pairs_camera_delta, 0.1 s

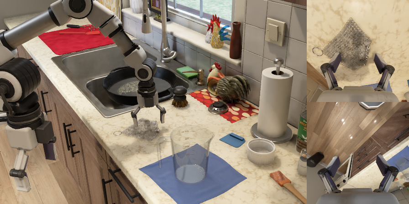R -242 152 806, 5 88 46, 28 -46 84, 96. L -16 79 1436, 5 89 46, 98 -12 13, 89. Camera 759, -5 -88 -46

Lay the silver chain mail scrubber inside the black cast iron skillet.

R: position x=+0 y=+0 z=+0 rotation rx=+0.0 ry=+0.0 rz=-0.1 | L: position x=+0 y=+0 z=+0
